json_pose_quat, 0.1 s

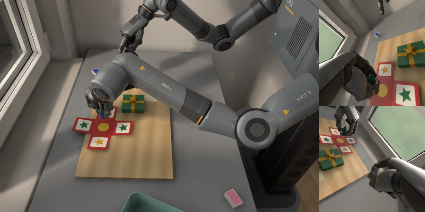R 614 -155 136, 0 0 -100, 90 44 0, 0, tips 35 78 94, 30 110 121, 6 40 65, -13 37 60. L 696 120 82, 0 0 -100, -55 83 0, 16, tips 17 -31 123, 25 -63 124, 6 -64 124, -14 -42 57. Base. Camera 571 688 653, -6 -72 -69, -100 3 6
{"right": {"position": [0.614, -0.155, 0.136], "rotation": [0.003, -0.531, -0.847, -0.001], "gripper": 0.000, "thumb": [0.035, 0.078, 0.094], "index": [0.030, 0.110, 0.121], "middle": [0.006, 0.040, 0.065], "ring": [-0.013, 0.037, 0.060]}, "left": {"position": [0.696, 0.120, 0.082], "rotation": [0.000, 0.290, -0.957, 0.001], "gripper": 0.016, "thumb": [0.017, -0.031, 0.123], "index": [0.025, -0.063, 0.124], "middle": [0.006, -0.064, 0.124], "ring": [-0.014, -0.042, 0.057]}, "base": [0.000, 0.000, 0.000]}

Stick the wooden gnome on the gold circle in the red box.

{"left": {"position": [0.702, 0.126, 0.059], "rotation": [-0.003, 0.290, -0.957, 0.000], "gripper": 0.002, "thumb": [0.018, -0.045, 0.118], "index": [0.024, -0.056, 0.122], "middle": [0.006, -0.055, 0.121], "ring": [-0.013, -0.042, 0.057]}, "base": [0.000, 0.000, -0.001]}
